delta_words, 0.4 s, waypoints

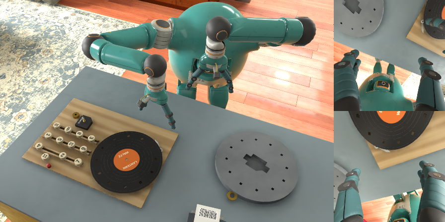R -36 834 707, 0 100 0, -76 0 65, 126, tips 0 -75 146, 12 74 147, -12 74 147. L 149 728 747, 0 100 0, -100 0 2, 126, tips 0 75 145, 12 -74 147, -12 -74 147. Base. Camera 986, 0 75 66, 100 0 0

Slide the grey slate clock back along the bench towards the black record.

R right 6 down 6 near 2 tipaway 0 close 4t500505500i500495500m500495500 L right 6 B499501500
